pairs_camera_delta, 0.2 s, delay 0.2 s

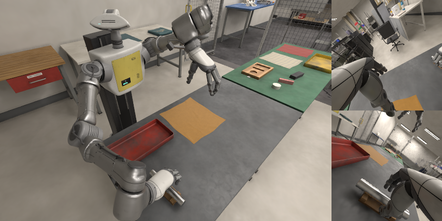R 1 295 638, 18 62 76, 68 -64 35, 48, tips 13 19 134, 25 83 135, 6 83 135, -11 84 131. L 141 -99 665, 1 76 65, -76 -42 50, 104, tips 9 10 133, 25 -112 135, 7 -113 135, -11 -113 131. Base. Camera 686, -2 -76 -65

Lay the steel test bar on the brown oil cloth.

R: position x=-1 y=+10 z=+10 grip=-10 thumb thumb_x=+1 thumb_y=+6 thumb_z=+1 index index_x=+0 index_y=-6 index_z=+0 middle middle_x=+0 middle_y=-5 middle_z=+0 ring ring_x=+0 ring_y=-8 ring_z=+0 | L: position x=+0 y=+0 z=+1 | base forward=+0 left=+0 turn_left=+0.0
